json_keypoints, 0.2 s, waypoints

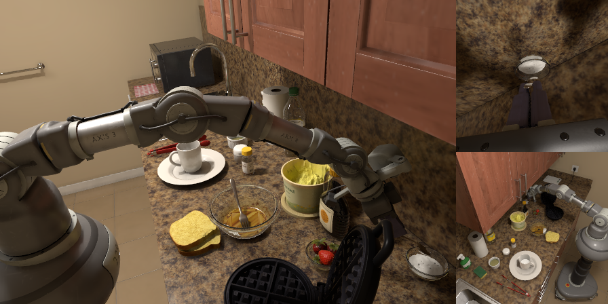R 790 -234 131, 49 -28 -83, 50 87 1, 7. Camera 308 -637 667, 23 84 -49, 94 -31 -10
{"arm": {"points": [731.3, -200.3, 230.0, 783.2, -245.3, 130.7, 796.7, -221.9, 130.8]}}

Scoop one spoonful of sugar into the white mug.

{"arm": {"points": [734.2, -200.6, 221.5, 784.1, -241.9, 120.0, 794.4, -224.2, 119.9]}}
